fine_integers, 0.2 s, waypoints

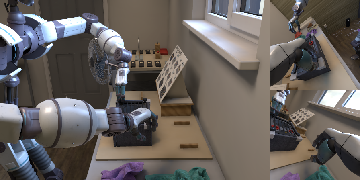R 631 -267 1036, 32 35 -88, 59 66 47, 36, tips 21 29 153, 34 86 155, 9 86 154. L 495 166 1006, 1 -3 -100, -7 100 -3, 13, tips 22 -42 153, 34 -76 154, 9 -75 154. Base. Camera 607 -1193 1588, -2 93 -37, 100 1 -3
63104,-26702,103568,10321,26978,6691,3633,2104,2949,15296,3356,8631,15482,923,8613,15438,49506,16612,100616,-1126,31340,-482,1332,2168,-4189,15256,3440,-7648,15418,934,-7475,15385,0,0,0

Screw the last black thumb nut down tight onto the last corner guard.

63116,-26703,103562,10322,26980,6698,3638,2121,2883,15323,3377,8707,15481,922,8665,15510,49584,16636,100516,3796,31179,-489,0,2238,-5630,14815,3280,-6819,15155,889,-6686,15061,8,5,1
